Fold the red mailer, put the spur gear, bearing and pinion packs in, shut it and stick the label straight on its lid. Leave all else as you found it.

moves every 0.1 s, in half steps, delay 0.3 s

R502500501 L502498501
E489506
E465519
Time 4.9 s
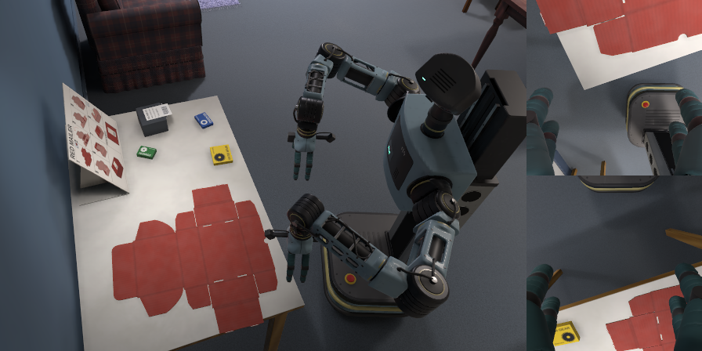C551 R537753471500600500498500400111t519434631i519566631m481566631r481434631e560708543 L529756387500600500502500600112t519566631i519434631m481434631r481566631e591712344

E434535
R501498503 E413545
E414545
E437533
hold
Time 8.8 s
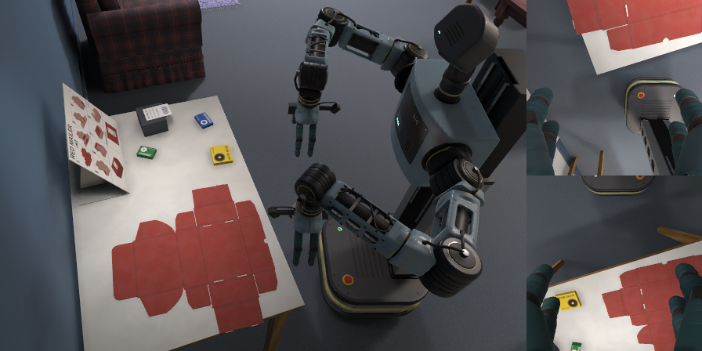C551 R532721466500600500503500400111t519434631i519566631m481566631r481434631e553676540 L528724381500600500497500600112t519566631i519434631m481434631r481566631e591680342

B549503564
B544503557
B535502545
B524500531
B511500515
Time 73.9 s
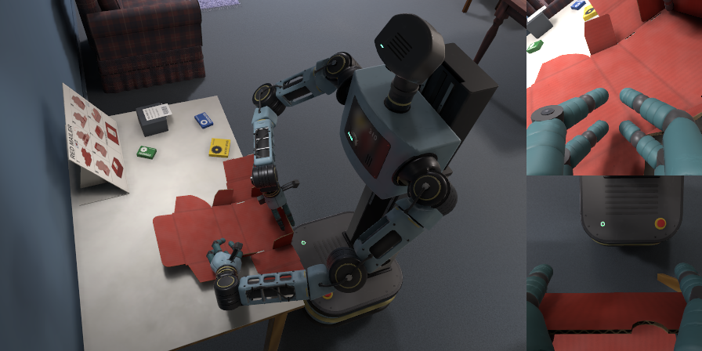C551 R523794450529595510533500406111t519434631i519565631m481566631r481434631e512734520 L478782406490552585590541485010t519513631i519487631m481487631r481513631e557732366

hold
Ri500501500
L501500503
hold
Rt499501500 L501498503
Rm500496501r500500501 L501498503
hold
Rt500501500
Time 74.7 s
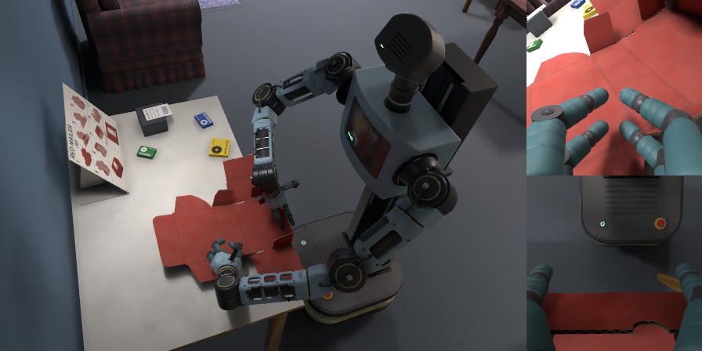C551 R523794450529595510533500406111t518434631i519566631m481566631r481435631e512734520 L478782406490552585590541485010t519513631i519487631m481487631r481513631e557732366

hold
L504500501
L508502501500502500500
R503506503r500500499 L515502501499502502500
R497506501t500499500 L518492502500506513500
R491506497501500496500t501499500 L520482505498508525500
R484504492 L521474507498510535500t499501500
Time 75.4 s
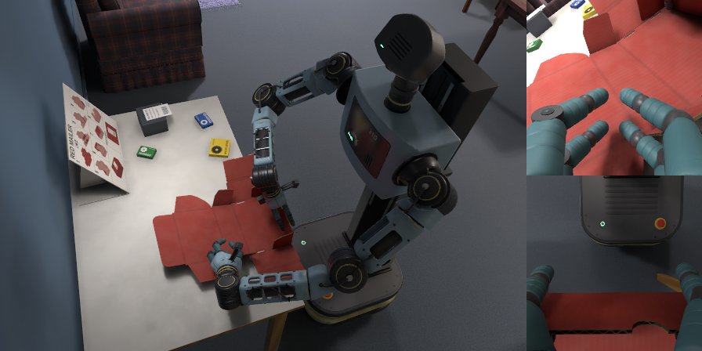C551 R523794450529595510533500406111t518435631i519566631m481566631r481434632e512734520 L479783406491552585590541485010t519513631i519487631m481487631r481513631e557732366

R481504489 L523470508498512542500e551518463
R481502489501502496500m500501499 L525470508498512544500
R481502489m500502499 L526472509496512543500r500501500
L533478514496512541500t500501500
Rr500501501 L538482519497514539500
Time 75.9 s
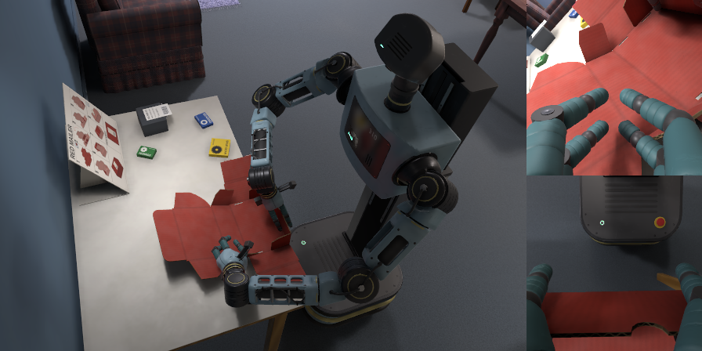C551 R521794449530595510533500406111t519434631i519566631m481563632r481434631e512734519 L482779406486551585580556479010t518513631i519487631m481487631r481512631e564736361

Rt499501500m500501500 L543486523495514539500t501500500
Rm500501500 L544490526495514539500r500504501
L546492526494514536500
R500504500 L548496527494514536500r500505501
L548502527494514536500r500506501
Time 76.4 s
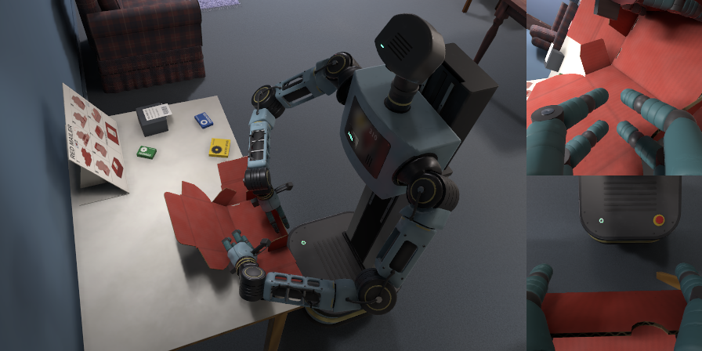C551 R519794447530595510533499406111t519434631i519566631m481566631r481434631e511733517 L488775409479550584560575471010t518513631i519487631m481487631r481510630e574739355

L548506527493514538500
Rt500499500 L547510524491514537500r500507502
L547514523491514537500
Rr500502501 L546518520491514533500r500508503
Rt501500500 L546518520493512525500
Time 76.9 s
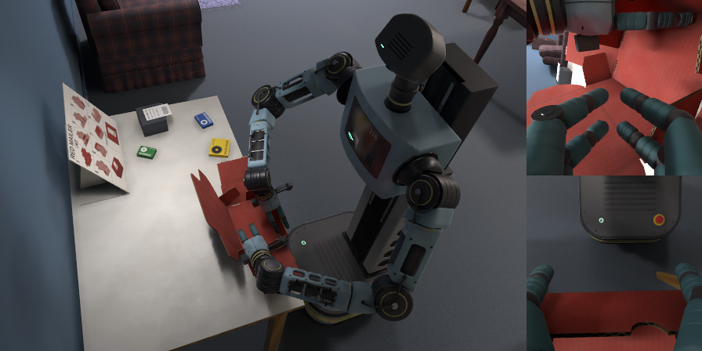C551 R519794447530595510533499406111t518435631i519566631m481566631r481433631e511733517 L497774414474548584536585462010t519513631i519487631m481487631r481510630e585741352

L544518519497508516500r500508503
L540516520r500508502
Rt500501500 L528510516
Lr500508502
hold
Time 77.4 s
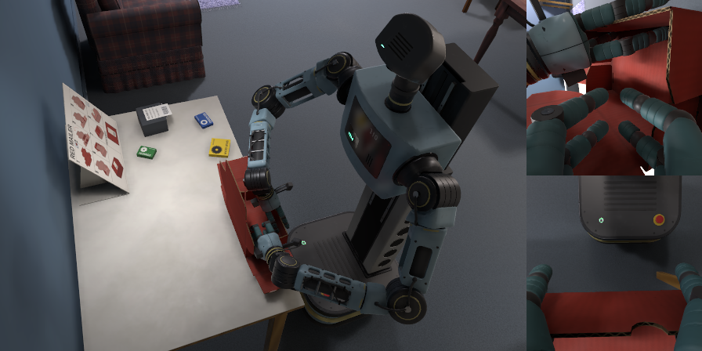C551 R519794447530595510533499406111t519433631i519566631m481566631r481434631e511734517 L506776418471548583516588455010t519513631i519487631m481487631r481512631e594743351

Rr500502500
Lr500509502
hold
R500498500t500506500i500494500m500494500r500507500
R497480501502500501500t500512500i500488500m500488500r500513500
R496456501501498503500t500512500r500513500 Lr500509502
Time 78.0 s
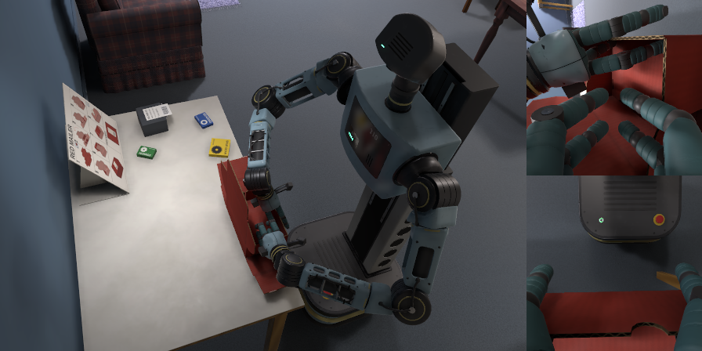C551 R519794447530595510533500405111t519434631i519566631m481566631r481434631e511734517 L508777419471547583515588455010t519513631i519487631m481487631r481512631e596743351

R494424498t500511499i500490499m500489499r500513500
R491400501497498501500t500512500i500490500m500489500r500512500
R474400521490500503500t500512500i500489500m500489500r500512500 Lt499501500
R454410548483500507500t500513500i500488500m500488500r500512500
R434430575475502511500t500512500i500489500m500489500r500512500e505448609 Lt499502501
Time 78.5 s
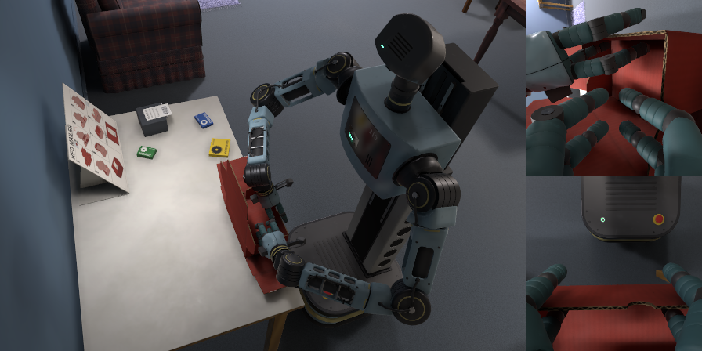C551 R518787447529595510533500406087t519449631i519553631m481553631r481448631e510732517 L508777419471547583515588455009t519512631i519487631m481487631r481513631e596743351

R419448593468502512500t500505500i500489500m500489500r500505500 Lt500503501
R414460602466504514500t500504500i500496500m500495500r500505500
R411466605466504514500i500495500m500495500r500504500
R409466604465504515500t500507499i500491499m500491499r500510499 Lt500503501
R410468607464504513500t500519496i500472493m500472493r500528493 Lr500507502
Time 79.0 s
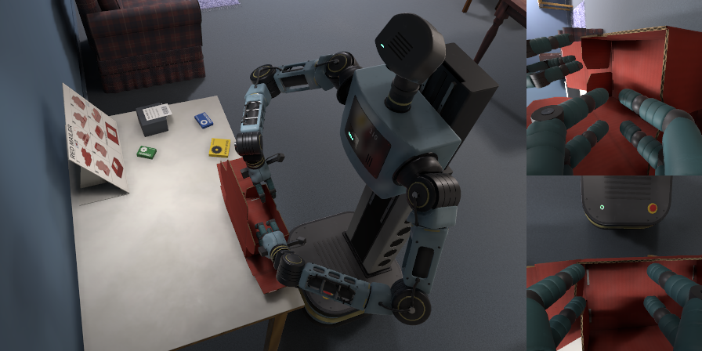C551 R507772458523597496533488406056t519465631i519538631m481537631r481462631e509723532 L508777419472547583515588455009t518512631i519487631m481487631r481514631e596743351

R415478610464504511500t500505499i500492499m500492499r500508499
R424494618466504507500t500495501i500505501m500505501r500495501 Lt500503501
R434512623468504502500r500486503 L500508500502500501500
R442528624470502496500 Lt500503500r500506501
R452538621471502492500
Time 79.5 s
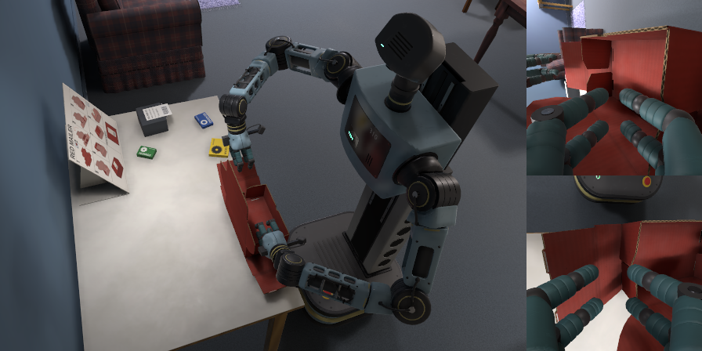C551 R489766478515595471532468411027t519477629i519521629m481520629r481480629e521711556 L508776419472548583515588455009t518512631i519487631m481487631r481514632e596743351

R459546606473500493500t500499500i500502500 Lt501504500r500505501
R475550574480500495500
R487554538488500498500
R499556510
R503558497498500499500 Lt500505502
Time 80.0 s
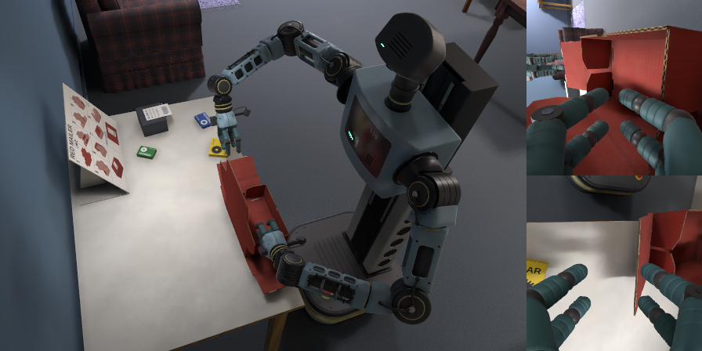C551 R479772501518586452529449419049t519467631i519533631m481533631r481467631e531703566 L508776419471548583515588455009t519512630i519487631m481487631r481514631e596743351

R505558491498500499500
R505554491498500499500
R503540492498500499500 Lt499504501r500505501
hold
hold
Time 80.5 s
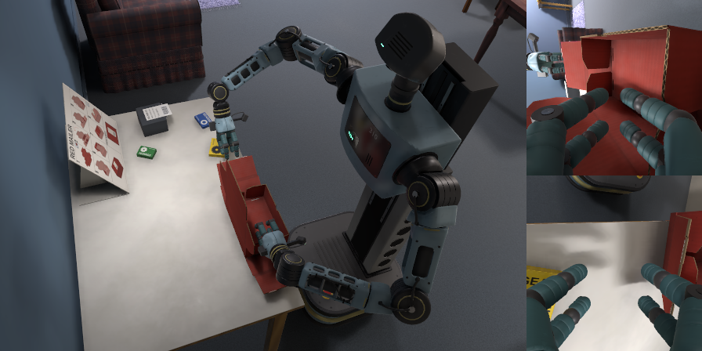C551 R478783503519583448528445422050t519467631i519533631m481533631r481467631e530707564 L508776419471548583515588455010t519513631i519487631m481487631r481514631e596743351

hold
hold
Lr500505502
hold
hold
R502496501 Lt501503501
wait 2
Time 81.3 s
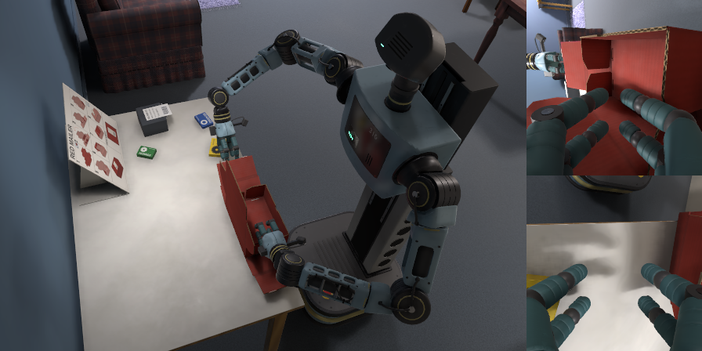C551 R478787502519583448528444422050t519467631i519533631m481533631r481467631e529710563 L508777419472548583515588455010t518513631i519487631m481487631r481513631e596743351

hold
hold
R510482472
R519466445
R527448427 Lr500506501
R530438419
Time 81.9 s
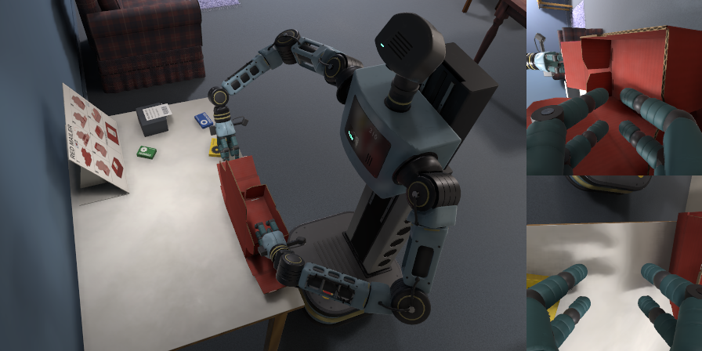C551 R478787502519583448528444422050t519467631i519533631m481533631r481467631e529710563 L508777419472548583515588455010t519513631i519487631m481487631r481513631e596743351

R531438416
R533444412e486494493
R533452410504500501500e478504484
R534462408511500504500 Lt500504501
R536472407521500507500
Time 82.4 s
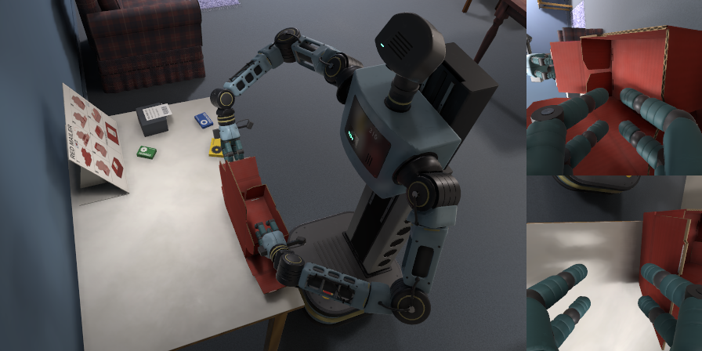C551 R483777488519583448528445422050t519467631i519533631m481533631r481467631e529708564 L508777419472548583515588455010t519513631i519487631m481487631r481513631e596743351

R536482407526500509500
R534494408531500513500
R532506412535500514500 Lt499504501
R527528421541500516500
R525546433543500517500i500502500m500502500 Lr500507502
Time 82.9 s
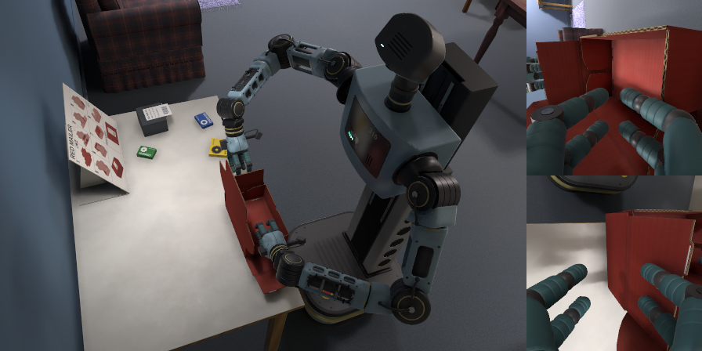C551 R490771471516589458530455416049t519467631i519533631m481533631r481467631e523711558 L508777419472548583515588455010t519513631i519487631m481487631r481513631e596743351

R517558451539500516500m500504500
R510560470531500513500i500504500
R506558487526500511500i500502500m500505500
R503556497523500508500
R503556499523500508500 Lt501503501
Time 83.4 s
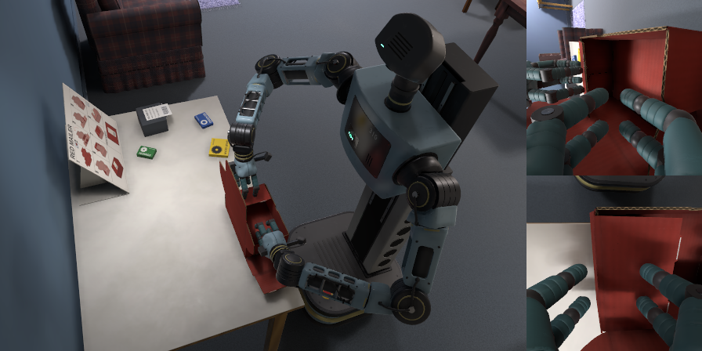C551 R494778458507598482534481408049t519467631i519533631m481531631r481467631e513721542 L508777419471548583515588455010t518513631i519487631m481487631r481513631e596743351

R503552499521500507500i500500501
R501540503i500500501 Lt501503500
R497524508509500505500t500505500r500505500
R499512510
R497504509t500505500r500505500
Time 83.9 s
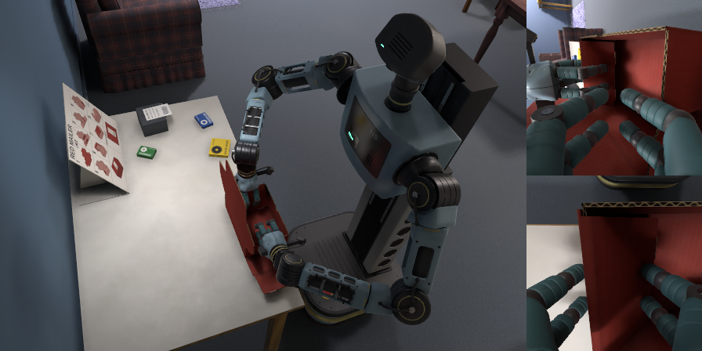C551 R494788457501600497534497406050t519467631i519533631m481535631r481467631e511726533 L508777419471548583515588455010t518513631i519487631m481487631r481513631e596743351

R497502509t500505500r500505500
R497502509t500505500r500505500
R496502511t500505500r500505500 Lr500506501
R496502511t500505500i500500499r500505500
R496502511t500505500r500505500 Lt500504502
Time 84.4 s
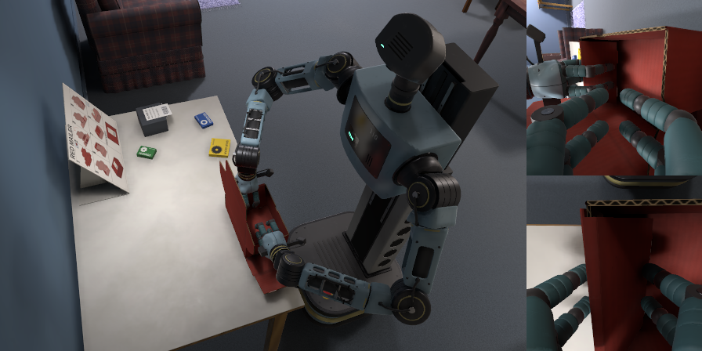C551 R494790458500600500534500406044t519473631i519534632m481535631r481473631e511726532 L508777419472548583515588455010t519513630i519487631m481487631r481513631e596743351

R497502509t500505500i500500499r500505500
R497500509t500505500r500505500
R499500510t500505500i500499500m500499500r500505500
R499502510t500505500i500499500m500499500r500505500 Lr500507502
Rt500505500i500499500m500499500r500505500
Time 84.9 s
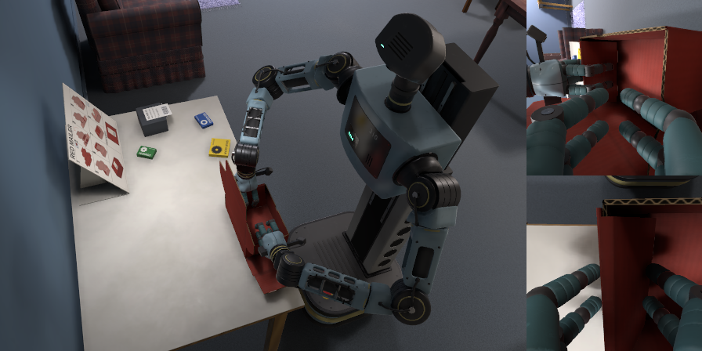C551 R493791460500600500534500406040t519481631i519538631m481538631r481480631e511726533 L508777419472548583515588455010t519513631i519487631m481487631r481513631e596743351

R498504506t500505500i500499500m500499500r500505500
R498504506t500505500i500499500m500499500r500505500
Rt500505500i500499500m500499500r500505500
R498504506t500505500r500505500 Lt500503500
Rt500505500i500499500m500499500r500505500
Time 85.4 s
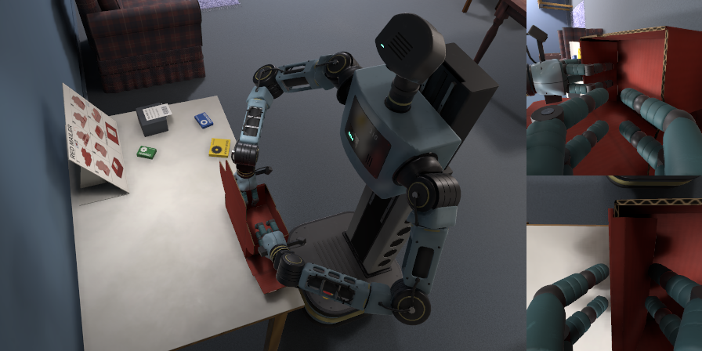C551 R493791461500600500534500406035t519488631i519540631m481540631r481486631e512726534 L508776419471548583515588455011t519513632i519487631m481487631r481513631e596743350

R501504504r500505500
R501504504t500504498i500492500m500492500r500506497
R501506504t500512493i500475496m500475496r500519489
R499506504t500520487i500461489m500461489r500529479
R499506502t500521486i500461486m500461486r500530477
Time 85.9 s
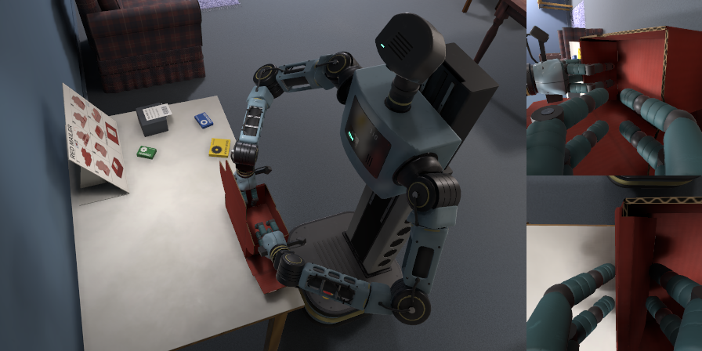C551 R493792462500600500534500406029t519495631i519540631m481540631r481493631e512726535 L508776419471548583515588455010t519513631i519487631m481487631r481513631e596743351

R500506500t500519487i500466488m500466488
R503506497t500515490i500476491m500476491r500523482
Rt500512492r500521484
R503502497 Lt501503501
hold
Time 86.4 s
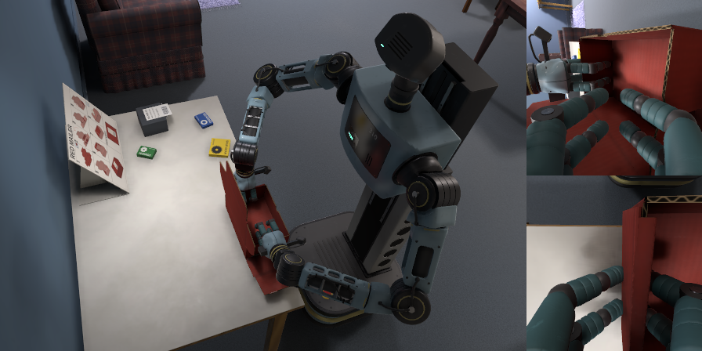C551 R492793463500600500534500406002t519503626i519522629m481522629r481503626e512726536 L508776419472548583515588455010t518513631i519487631m481487631r481513631e596743351

hold
Rt500506497i500489497m500489497r500511493 Lt500503501
Rt500501500i500501500m500501500r500499500 Lr500506502
Rt500498500i500502500m500502500r500498500
Rt500496500i500504500m500504500r500496500
Rt500482502i500511501m500511501r500482503
R501502498t500464503i500525501m500525501r500462503 Lr500506501
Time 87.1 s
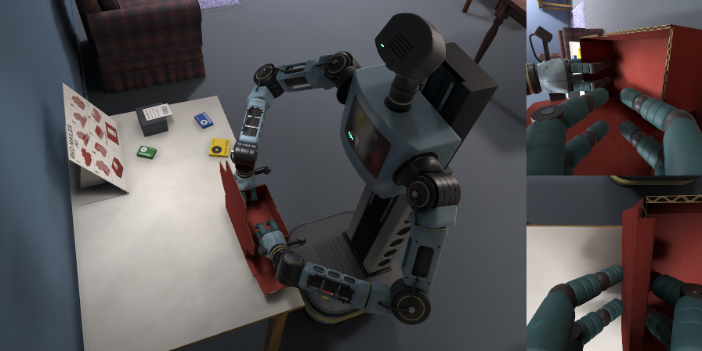C551 R492793463500600500534500406004t519502627i519523629m481523629r481502626e512726536 L508777419472548583515588455010t519513631i519487631m481487631r481513631e596743351

Rt500462503i500522502m500522502r500460503
Rt500476502i500513501m500513501r500474502
Rt500491501i500501500m500501500r500489501
Ri500494500m500494500 Lt500504501
R506500487i500493500m500493500
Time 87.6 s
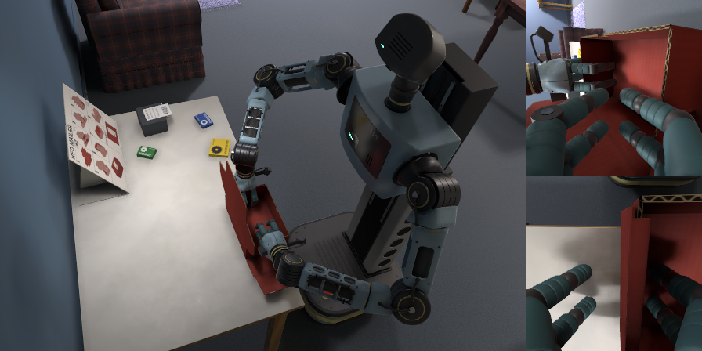C551 R492794463500600500534500406053t519471630i519541631m481542631r481473630e512726535 L508777419471548583515588455010t519513631i519487631m481487631r481513631e596743351

R514502465
R519508456
R514518465
R508520482 L503492497t499517501i500488500m500489500r500520501
L505468491500500500500t499529500i500480500m500480500r500532499e500484481
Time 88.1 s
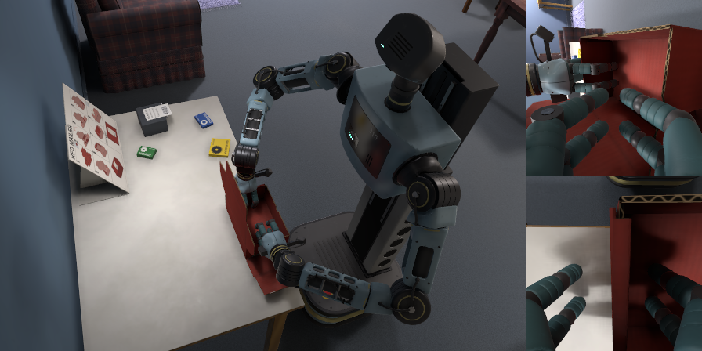C551 R493794460500600500534500406060t519462631i519539631m481539631r481462631e512727534 L508777419471548583515588455010t519513631i519487631m481487631r481513631e596743351

R502510501e497498497 L514458467494500498500t499531498r500534498
Ri500501501 L527468429485498495500t500524497r500527496
L538482395480498491500t500504499r500512498
Rm500501501 L547494375474498489500t501492501r500494501
Ri500502501 L550502367472498490500t501492501i500508498m500508498r500488501
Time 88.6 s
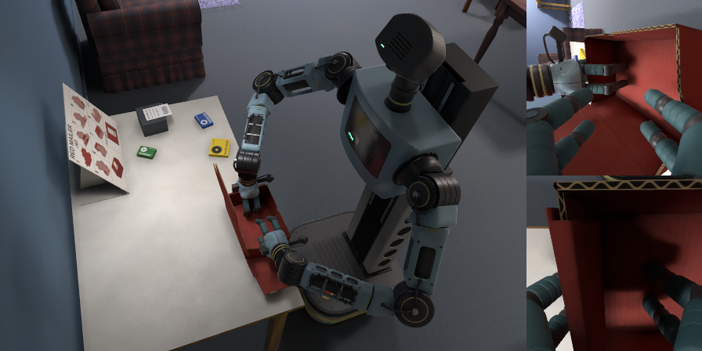C551 R495796456500600499534499406058t519462631i519537630m481537630r481462631e512729530 L509772417472549582516587453054t518540631i519470632m481470632r481540631e597741348

Rm500502501 L551504365472500490500t500487500i500519496m500519496r500477500
L549510369481500493500t500482497i500527492m500528492r500469495
Ri500503501 L545518376501500498500t500498501i500495501m500496501r500498501
Rm500503501 L539540393513500505500t500503501i500485503m500485503r500506501
L530570413517500506500
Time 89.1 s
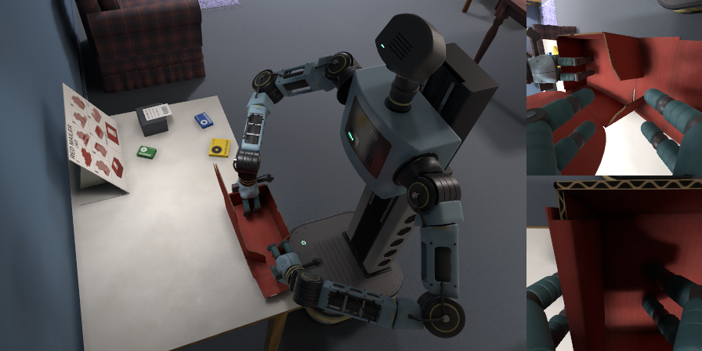C551 R495796456500600499534499406058t519462631i519537631m481537631r481462631e511728530 L518772392474564572521577439040t519533631i519477630m481477629r481532630e606728338

Ri500503501 L522576442
Ri500504501 L513558469
L506530487502498501500
Rm500504501
hold
